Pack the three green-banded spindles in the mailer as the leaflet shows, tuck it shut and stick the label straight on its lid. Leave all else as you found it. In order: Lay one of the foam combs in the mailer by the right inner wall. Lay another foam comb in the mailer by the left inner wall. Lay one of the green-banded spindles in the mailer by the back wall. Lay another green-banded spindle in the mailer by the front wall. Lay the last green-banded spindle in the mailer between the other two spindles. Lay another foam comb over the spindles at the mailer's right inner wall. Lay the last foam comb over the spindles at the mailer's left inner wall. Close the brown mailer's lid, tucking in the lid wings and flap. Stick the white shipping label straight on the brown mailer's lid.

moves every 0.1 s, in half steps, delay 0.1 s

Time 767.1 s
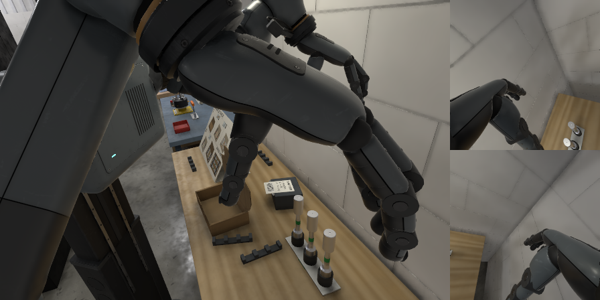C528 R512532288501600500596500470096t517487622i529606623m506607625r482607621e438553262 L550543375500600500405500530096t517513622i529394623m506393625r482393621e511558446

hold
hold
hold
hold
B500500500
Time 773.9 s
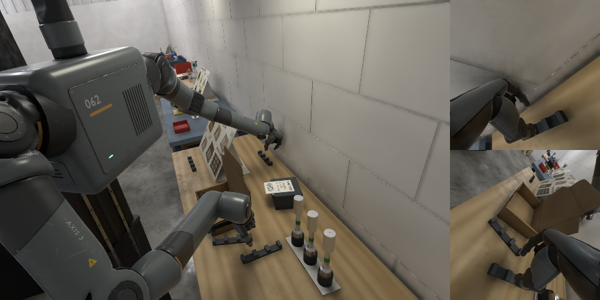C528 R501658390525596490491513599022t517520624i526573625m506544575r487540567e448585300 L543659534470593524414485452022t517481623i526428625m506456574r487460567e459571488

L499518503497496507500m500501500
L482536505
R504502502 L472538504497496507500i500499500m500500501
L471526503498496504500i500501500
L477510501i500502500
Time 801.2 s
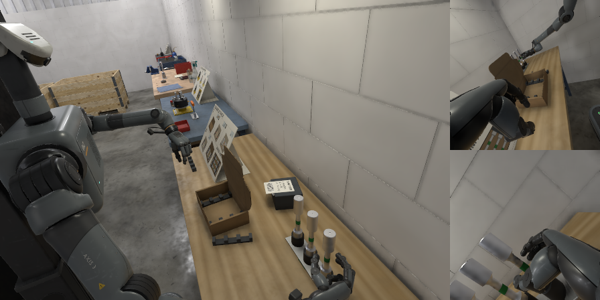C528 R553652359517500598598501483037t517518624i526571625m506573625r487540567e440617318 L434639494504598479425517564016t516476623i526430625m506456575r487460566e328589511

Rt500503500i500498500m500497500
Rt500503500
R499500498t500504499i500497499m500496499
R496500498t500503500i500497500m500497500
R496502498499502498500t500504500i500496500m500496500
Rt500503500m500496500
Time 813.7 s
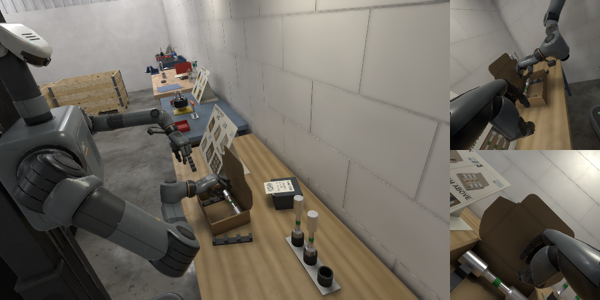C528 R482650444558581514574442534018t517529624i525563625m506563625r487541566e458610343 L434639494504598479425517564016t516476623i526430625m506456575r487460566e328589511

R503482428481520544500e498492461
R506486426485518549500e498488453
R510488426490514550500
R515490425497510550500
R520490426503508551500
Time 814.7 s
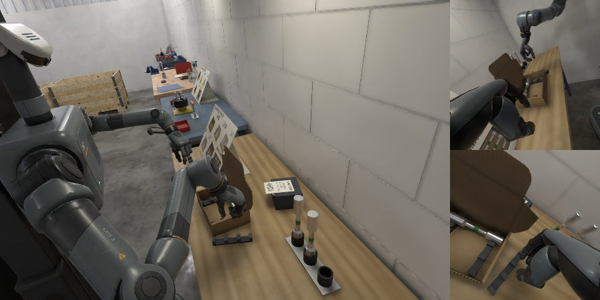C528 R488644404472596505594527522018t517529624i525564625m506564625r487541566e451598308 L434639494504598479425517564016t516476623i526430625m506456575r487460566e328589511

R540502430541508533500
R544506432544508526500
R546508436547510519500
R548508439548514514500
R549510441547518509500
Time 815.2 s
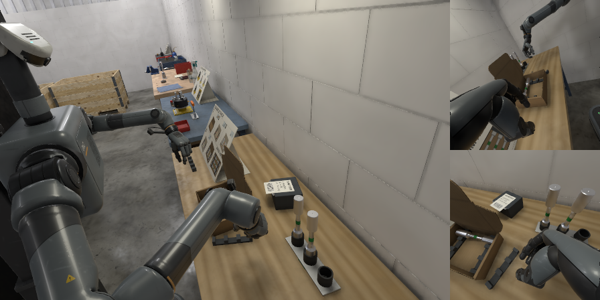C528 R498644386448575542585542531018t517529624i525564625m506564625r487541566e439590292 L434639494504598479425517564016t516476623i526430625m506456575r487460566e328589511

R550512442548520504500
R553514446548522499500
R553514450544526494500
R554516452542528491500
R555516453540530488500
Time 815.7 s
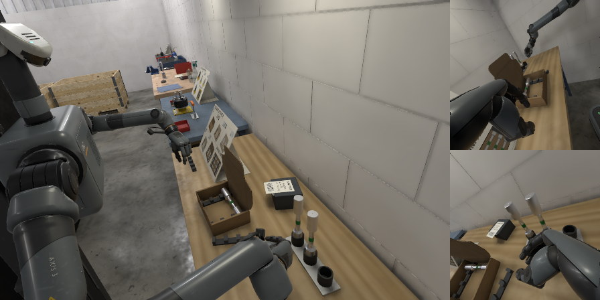C528 R514646372459545579591529531018t517529624i525564625m506564625r487541566e429601293 L434639494504598479425517564016t516476623i526430625m506456575r487460566e328589511

R556516458536534486500
R558516461533536485500
R559518463532538483500
R560518467529540483500
R559518473525540483500
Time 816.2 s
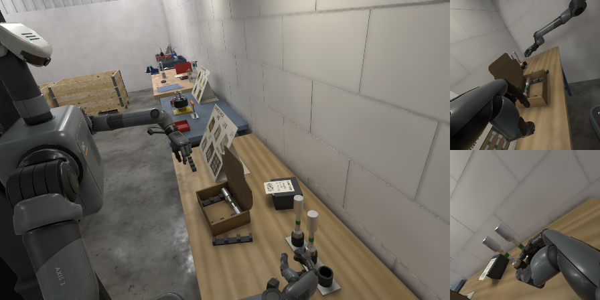C528 R529649362488519597599511510018t517529624i525564625m506564625r487541566e424617306 L434639494504598479425517564016t516476623i526430625m506456575r487460566e328589511

R552514499517534486500
R542510527512524492500
R528502539507512496500
R513500537
R504500521
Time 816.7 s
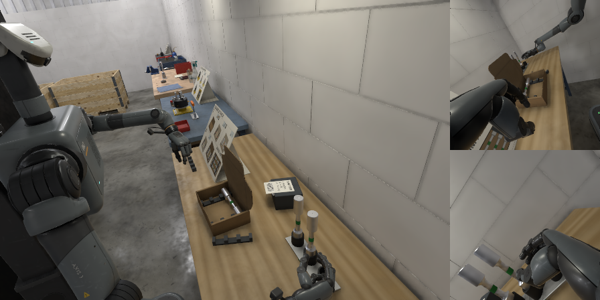C528 R544653363519500598598500481018t517529624i525564625m506564625r487541566e427625321 L434639494504598479425517564016t516476623i526430625m506456575r487460566e328589511

R500498507
hold
hold
hold
R508496519t500498500i500502500m500503500
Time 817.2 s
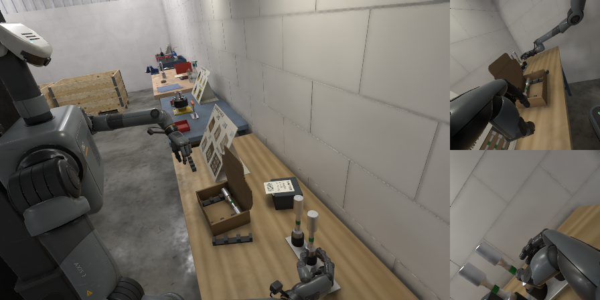C528 R545653365519500598598500481018t517529624i525564625m506564625r487541566e427625323 L434639494504598479425517564016t516476623i526430625m506456575r487460566e328589511

R513494537t500496500i500504500m500505500
R513496542t500496500
R508500538
R507500532i500501500
R505498526e507498503
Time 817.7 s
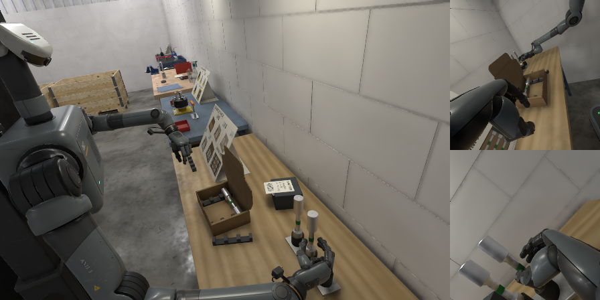C528 R547652375519500598598500481026t517525624i525568625m506568625r487541566e430626326 L434639494504598479425517564016t516476623i526430625m506456575r487460566e328589511

hold
R502500503
R500500500
hold
hold
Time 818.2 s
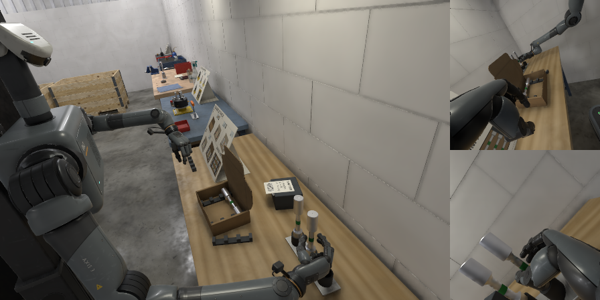C528 R548652377519500598598500481026t517525624i525568625m506568625r487541566e431626327 L434639494504598479425517564016t516476623i526430625m506456575r487460566e328589511

hold
Rt500506500i499494500m500495500
R498502501500502500500
Ri499494500m500495500
Rt500505500i499494500m500495500
Rt500504500i499494500m500495500
Rt500499500i499494500m500495500
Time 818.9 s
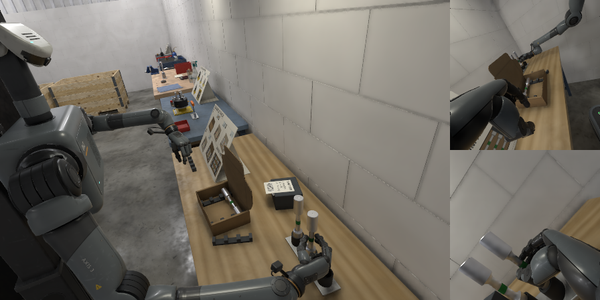C528 R548652377520500598598500480014t517531624i525561625m506563625r487541566e430626327 L434639494504598479425517564016t516476623i526430625m506456575r487460566e328589511

Ri500498500m500494500
Rt501507498i500495498m500497498
Rt502520494i499491496m500494496r500500498
Rt503530489i499486495m500490494r500500497
Rt504531487i499484494m500487494
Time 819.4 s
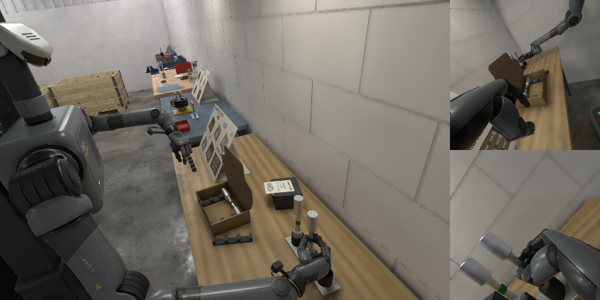C528 R548652377520500598598500480009t517532624i524558625m506558624r487541566e430626327 L434639494504598479425517564016t516476623i526430625m506456575r487460566e328589511

Ri499484493r500500497
Ri499483493r500500497
Rm500487493
Rr500500497
hold
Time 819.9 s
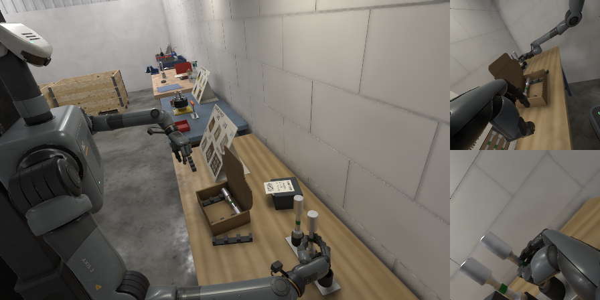C528 R548652377520500598598500480008t516534623i524558625m506558624r487541561e430626327 L434639494504598479425517564016t516476623i526430625m506456575r487460566e328589511

R502500499498498501500
R501500497r500501498
hold
hold
Rr500501498
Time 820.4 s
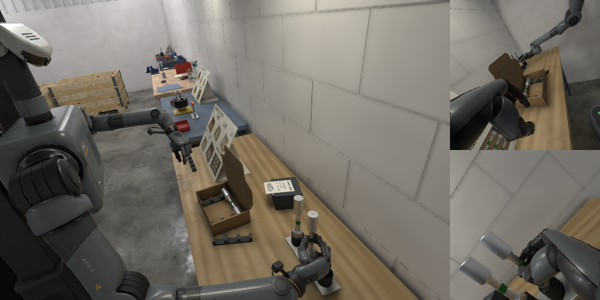C528 R548652377519501598598500481008t516534623i524558625m506558624r487542557e430626326 L434639494504598479425517564016t516476623i526430625m506456575r487460566e328589511

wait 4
R499490498502500499500
R499476498
R502456499
R501440502
R498434501
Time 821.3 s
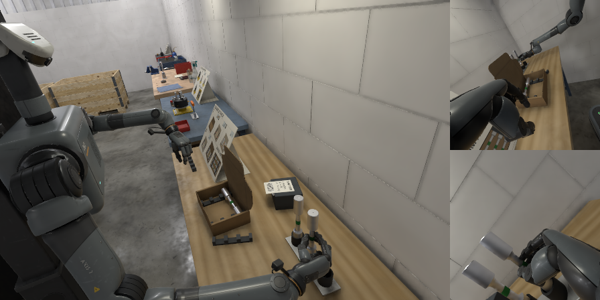C528 R548649377519500598598500481008t516534623i524558625m506558624r486542556e429625324 L435639494504598479425517564016t516476623i526430625m506456575r487460566e328589511

R497440502
R498462501
hold
hold
hold
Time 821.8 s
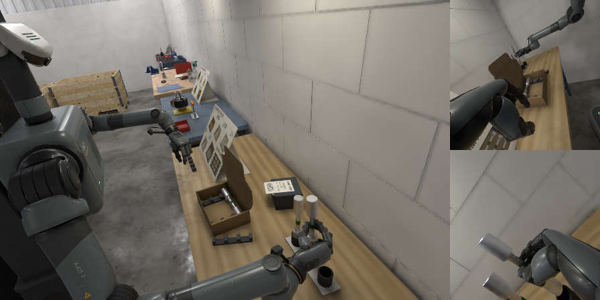C528 R548638377519500598598500481008t515534623i524557625m506559624r486542556e428623317 L434639494504598479425517564016t516476623i526430625m506456575r487460566e328589511

hold
hold
hold
Rt507529487
R497494502
hold
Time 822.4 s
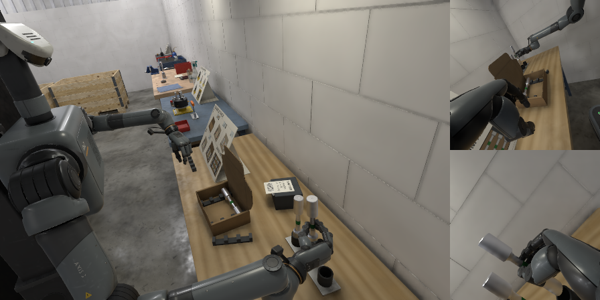C528 R548638377519500598598500481008t515534623i524557625m506559624r486542556e428623318 L434639494504598479425517564016t516476623i526430625m506456575r487460566e328589511

hold
hold
R486490478494498502500
R471484460485494503500
R452488453473488503500e478452416
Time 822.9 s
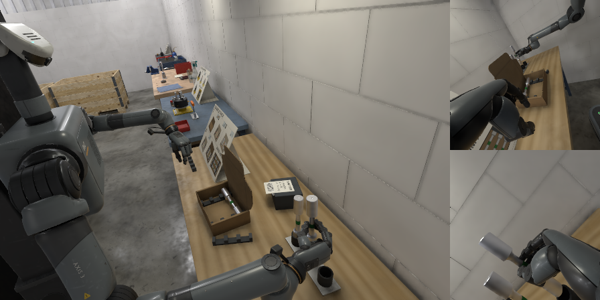C528 R547637377519501598598500481008t516534623i524557625m506558624r486542556e427622315 L434639494504598479425517564016t516476623i526430625m506456575r487460566e328589511

R437498460462482504500e478432406
R432502474456480506500e482418409
R431502491456480506500e492406416
R430504506456480506500e508386425
R427504517456480506500
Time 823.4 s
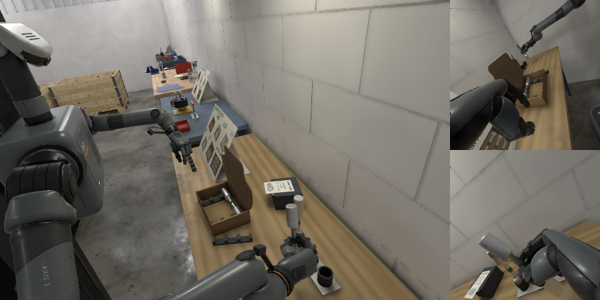C528 R531638366503537593600500497008t516534623i524558625m506558624r486542556e422603291 L434639494504598479425517564016t516476623i526430625m506456575r487460566e328589511

R431504527460482505500e524394464
R440502536466482503500e506458487
R440500547466482503500e493508500
R432500564462482504500e497530509
R427500578459482503500e511534517
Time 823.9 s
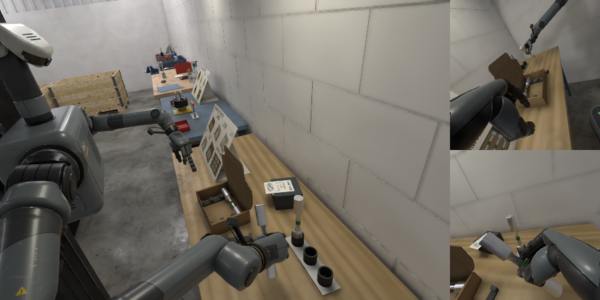C528 R512642374486569571599506513008t516534623i524558625m506558624r486542556e425584283 L434639494504598479425517564016t516476623i526430625m506456575r487460566e328589511

R429500588459482503500e534538530
R433502593462484504500e554538541
R436502598463484503500
R439502599466484503500
R441502602469484504500
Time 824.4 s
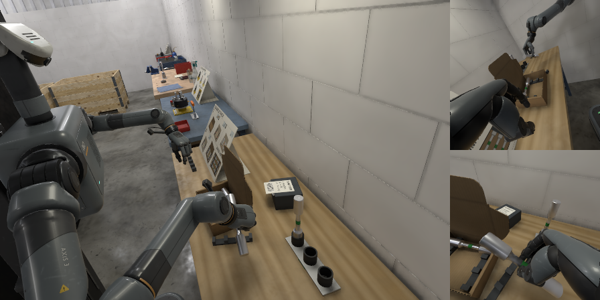C528 R494645394476588541596516523008t516534623i524558625m506558624r486542556e435596293 L434639494504598479425517564016t516476623i526430625m506456575r487460566e328589511

R442502604471486503500
R446500606473488503500t507529488
R449500607473488503500
R449502607475488502500
R454504600478488503500
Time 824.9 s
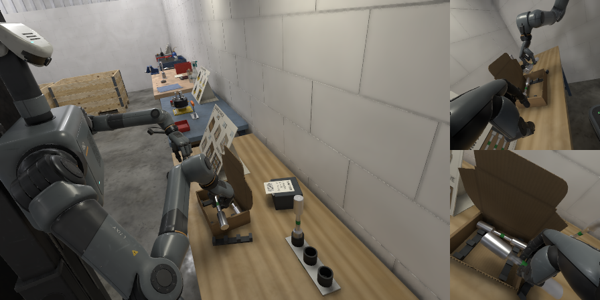C528 R476647425470595507592527529008t518534623i524558625m506558624r486542556e453609324 L434639494504598479425517564016t516476623i526430625m506456575r487460566e328589511

R466512585482490502500t504528488i498481492
R482520563487494502500
R500526532e505496540
R510522508500500500500e503498508
R508510497e501500497
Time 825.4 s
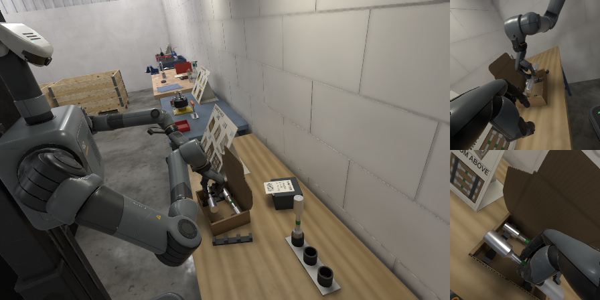C528 R468653445468594489589534531007t519534623i525559626m506558624r486542556e458610350 L434639494504598479425517564016t516476623i526430625m506456575r487460566e328589511

hold
hold
Rt503528488m500488494
hold
hold
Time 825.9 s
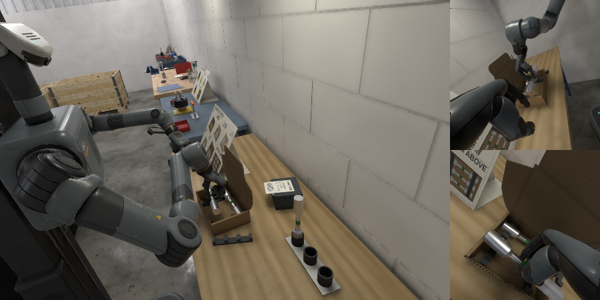C528 R469655444468594490589533531007t519534623i525559626m506558624r486542556e458610350 L434639494504598479425517564016t516476623i526430625m506456575r487460566e328589511

hold
R495510496503490501500
R490526492506482501500
R490538492504484502500t502527488
R494542494503490501500
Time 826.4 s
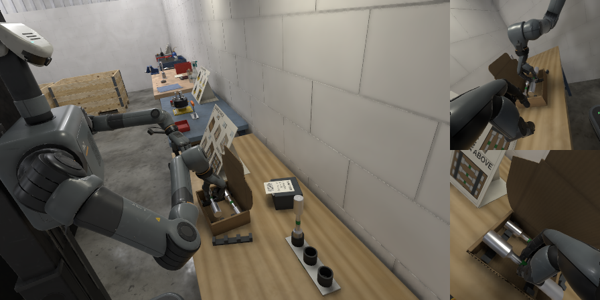C528 R468658444468594489587533537008t518534623i525559626m506558624r486542556e457611347 L434639494504598479425517564016t516476623i526430625m506456575r487460566e328589511

R496540498
R499532498
R498524501
R500520500
R499510498
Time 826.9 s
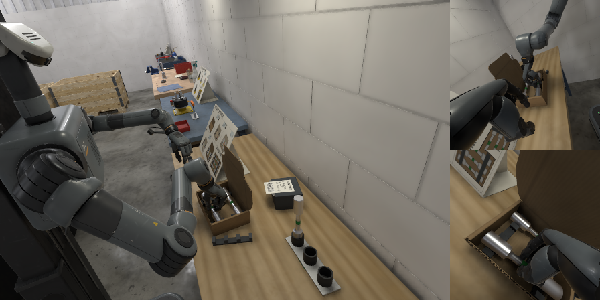C528 R467670443468594489585533542008t517535623i525559626m506558625r486542556e455614346 L434639494504598479425517564016t516476623i526430625m506456575r487460566e328589511

hold
hold
hold
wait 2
R503494501
hold
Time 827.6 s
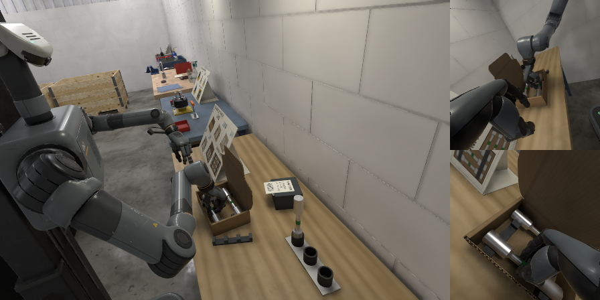C528 R467672443469594489585533541008t517534623i525559626m506558624r486542556e454614346 L434639494504598479425517564016t516476623i526430625m506456575r487460566e328589511

hold
R501498502t502521492i499485494m500491495
Rt500507498i500495498m500497498
Rt500499500i500501500m500501500
Rt500499500i500502500m500502500
Rt500499500i500502500m500502500
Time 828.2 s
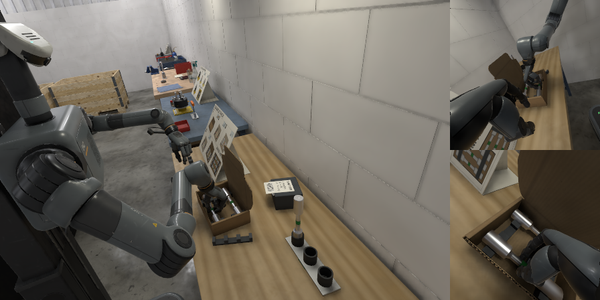C528 R467672443469594489585533541010t517532624i525560626m506559624r486542556e454614346 L434639494504598479425517564016t516476623i526430625m506456575r487460566e328589511

Rt500499500i500502500m500503500
Rt500496499i501506499m500505500r500499502
Ri500504499m500504500r500499505
Rr500499505
Rt500500501r500499505
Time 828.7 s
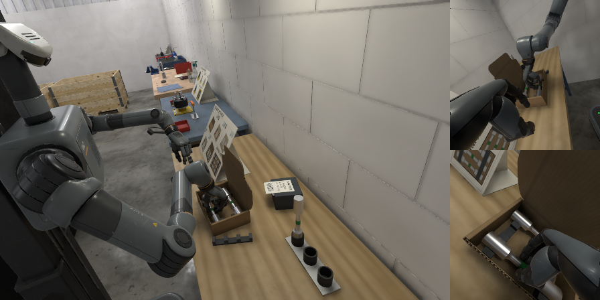C528 R467671443469594489585533541019t517529623i525565625m506564624r487541558e455614346 L434639494504598479425517564016t516476623i526430625m506456575r487460566e328589511

R499500498t500501501i500499500r500499505
Rr500499505
hold
hold
hold
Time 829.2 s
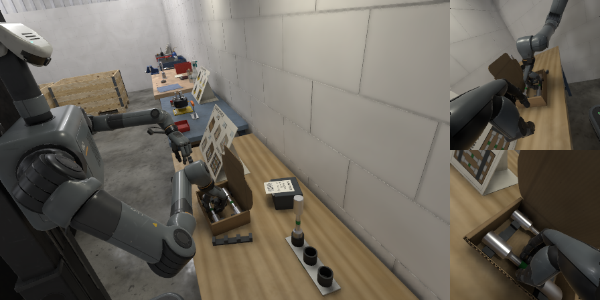C528 R467671443469594489585533541020t517528624i525565625m506565624r487540566e454614346 L434639494504598479425517564016t516476623i526430625m506456575r487460566e328589511

hold
R500502500
hold
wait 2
R506470501
R514438503e522480500
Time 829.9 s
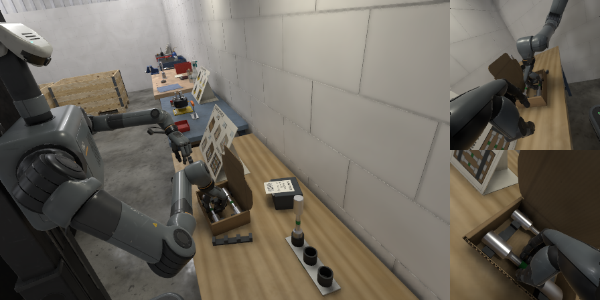C528 R467671443468594489585533541019t517529624i525564625m506565624r487540566e454614346 L434639494504598479425517564016t516476623i526430625m506456575r487460566e328589511

R515412497501500502500e527472494
R514400486506502501500
R526420449516506502500
R538450412526512502500
R547472394533514502500
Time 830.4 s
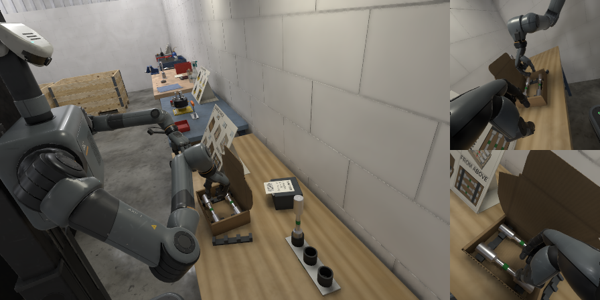C528 R473649437468595499586530541019t517529624i525564625m506565624r487540566e459609339 L434639494504598478425517564016t516476623i526430625m506456575r487460566e328589511

R551484389537514502500
R554490390540516502500e426464361
R555492396540516502500e423452378
R560494399543518503500
R565498399544518502500
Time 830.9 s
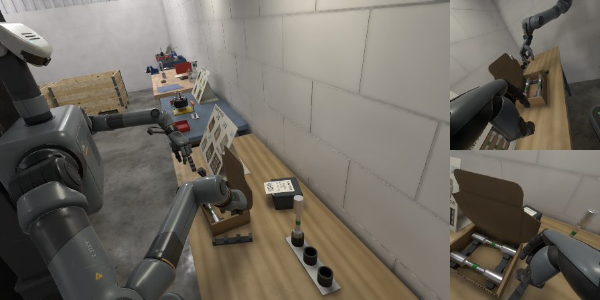C528 R488644408468587537591517537019t517529624i525564625m506565624r487540566e442601302 L434639494504598479425517564016t516476623i526430625m506456575r487460566e328589511

R568502404544518502500
R571506412545520503500
R571510423544520502500e481476479
R573512432542520501500e477524501
R574514441542520501500e464582529
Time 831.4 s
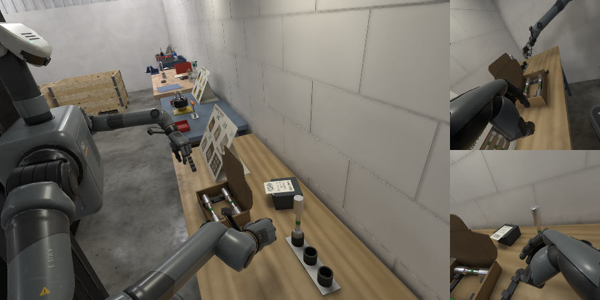C528 R508644386476562575596505526019t517529624i525564625m506565624r487540566e430590287 L434639494504598479425517564016t516476623i526430625m506456575r487460566e328589511

R573518447544518502500e465608555
R574522453544518502500
R576526463544518502500
R579530474544518502500
R578534484543518500500
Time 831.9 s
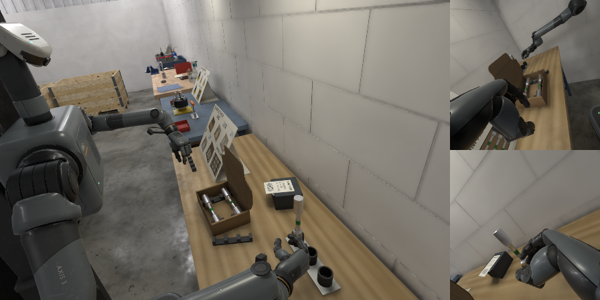C528 R530649374490524597600500510019t517529624i525564625m506565624r487540566e425615303 L434639494504598479425517564016t516476623i526430625m506456575r487460566e328589511

R563528511534516501500
R542520537523510502500
R522510543510506501500
R507504536503504501500
R500500522
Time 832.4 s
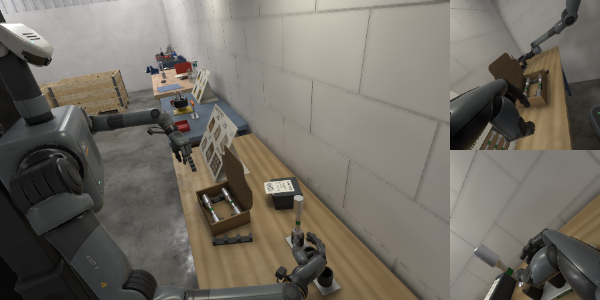C528 R542653380499500600600500501019t517529624i525564625m506565624r487540566e435623325 L434639494504598479425517564016t516476623i526430625m506456575r487460566e328589511

hold
R500502500
R501502497 L502500499
R500500500 L500500500
hold
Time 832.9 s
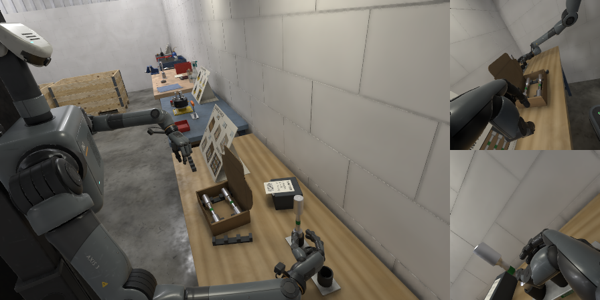C528 R543653382500500600600500500019t517529624i525564625m506565624r487540566e435623326 L434639494504598479425517564016t516476623i526430625m506456575r487460566e328589511

Rt500499500i500502500m500502500
R501496516t500496500i500504500m500504500
R505492535
R504494545
R503496544
R501496538
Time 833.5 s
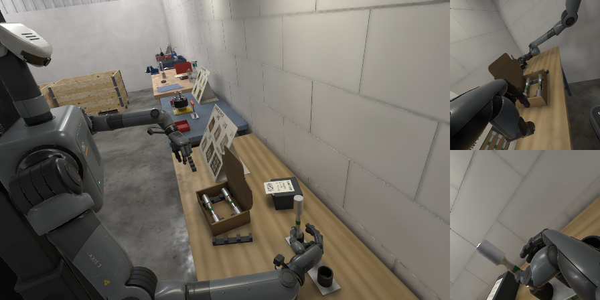C528 R543652389500500600600500500027t517525624i525568625m506568624r487540566e436624328 L434639494504598479425517564016t516476623i526430625m506456575r487460566e328589511

R500498529e506498506
R499500517
hold
hold
hold
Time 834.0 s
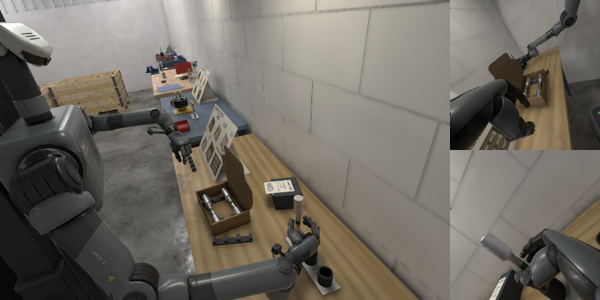C528 R543652395500500600600500500027t517525624i525568625m506569624r487540566e436624330 L434639494504598479425517564016t516476623i526430625m506456575r487460566e328589511

R498502501t500507500i500496500m500496500
Ri500495500m500495500
R498502501t500507500
Rt500506500i500495500m500495500
Rt500503500i500495500m500495500
Rt500500499i500495500m500495500
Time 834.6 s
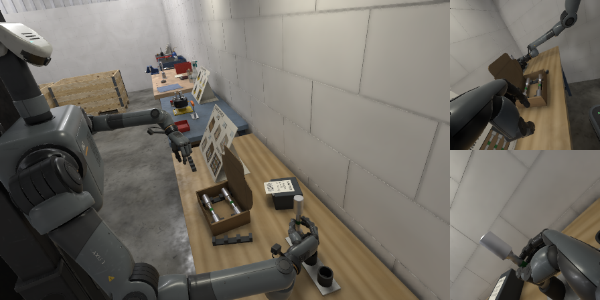C528 R543652396500500600600500500013t517532624i525562625m506562624r487540566e436624330 L434639494504598479425517564016t516476623i526430625m506456575r487460566e328589511

Ri500495500m500495500
Rt500504499i500499500m500499500
R500500500t501517496i500495498m500495498r500500499
Rt503527491i499490496m500491495r500500497
Rt504531487i499486494m500487493
